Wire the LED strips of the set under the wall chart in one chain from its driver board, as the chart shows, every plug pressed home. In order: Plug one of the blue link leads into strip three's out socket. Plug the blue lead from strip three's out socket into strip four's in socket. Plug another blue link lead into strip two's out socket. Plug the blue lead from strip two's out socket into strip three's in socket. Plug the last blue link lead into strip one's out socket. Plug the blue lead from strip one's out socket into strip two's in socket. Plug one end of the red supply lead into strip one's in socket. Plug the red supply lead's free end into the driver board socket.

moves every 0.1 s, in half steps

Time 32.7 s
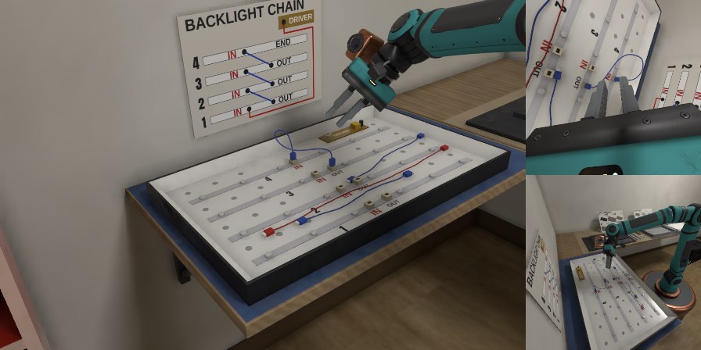C528 R531597489431572499429433523021

R523506488456510498500
R522506488456510497500
R523510489456510493500
R523512489456510492500
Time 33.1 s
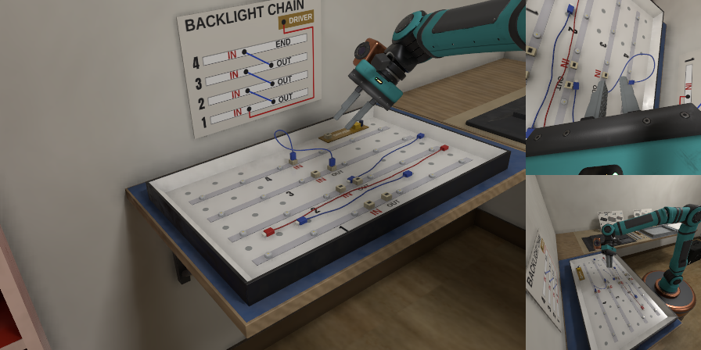C528 R535599488432571484431444545021

R523516488459510489500
R524518488460510486500
R523524488458508484500
R522526489459508482500
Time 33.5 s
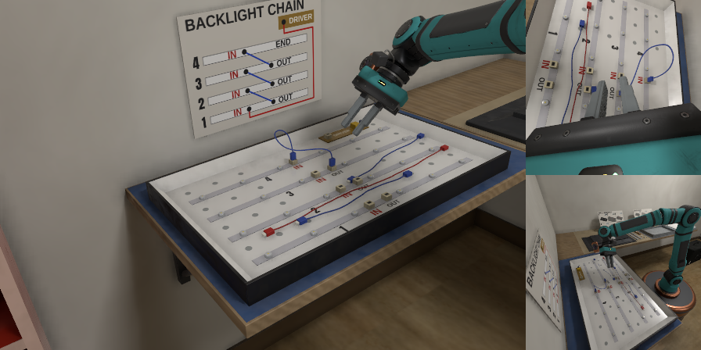C528 R539603486436570470431463562021

R520536490459508481500
R521542489463508478500
R521554490465508479500
R519564491470506478500
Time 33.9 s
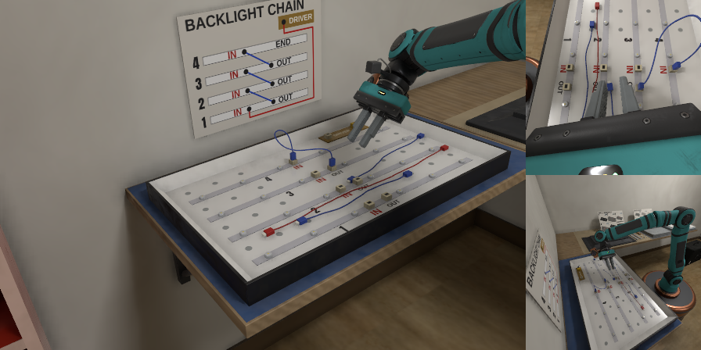C528 R543611485443569456431488572021

R512564493480504485500
R506556495488502491500
R504534495
hold
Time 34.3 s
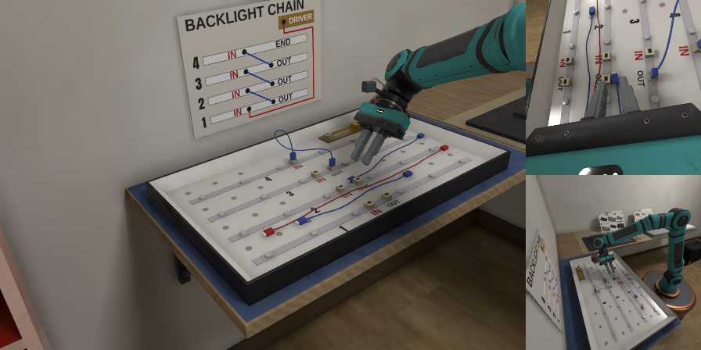C528 R545621484446568450432500574021

hold
hold
hold
R496508498502496499488
